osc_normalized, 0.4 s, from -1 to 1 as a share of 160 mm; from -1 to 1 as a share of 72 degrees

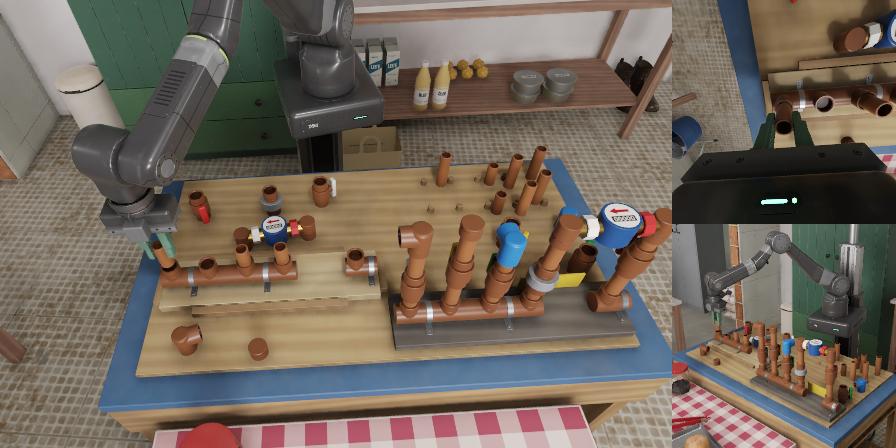R 575 -437 133, 0 0 -100, 20 98 0, 23. Base. Camera 1144 -236 763, -65 14 -75, 25 97 -3

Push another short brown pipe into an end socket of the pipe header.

[0.000, 0.004, -0.072, 0.000, 0.000, 0.000, 1.00, 0.000, 0.000, 0.000]
